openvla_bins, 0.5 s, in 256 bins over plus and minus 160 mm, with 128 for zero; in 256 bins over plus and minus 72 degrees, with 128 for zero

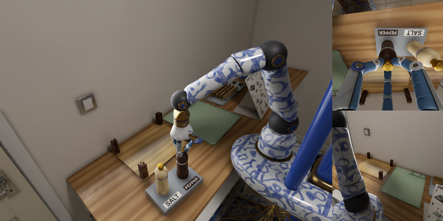R 69 172 825, 6 82 57, -98 16 -12, 20, tips 0 -17 146, 16 8 145, -15 9 145. Base. Camera 812, -6 -82 -56

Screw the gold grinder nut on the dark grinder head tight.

128 128 128 134 216 188 9 128 128 128 128 128 128 128 128 128 128 128 128
